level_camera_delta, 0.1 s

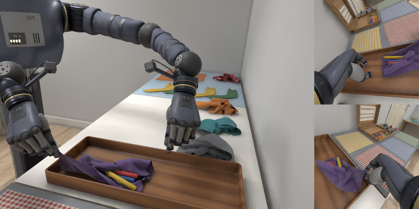R -234 306 481, 46 88 10, 24 -2 -97, 0, tips 15 41 123, 17 53 124, 7 45 63, -10 42 56, -22 42 51. L 40 297 519, -21 98 -2, -7 0 100, 10, tips 15 -29 125, 15 -64 125, 6 -44 74, -10 -40 66, -21 -39 59. Base. Camera 401, 1 34 94, 100 -4 0

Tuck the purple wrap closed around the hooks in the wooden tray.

R500500500t501511496i502489495m500500500r500500500l500500500 L502500500500500499501t500500500i500500500m500500500r500500499l501500500 B500500500
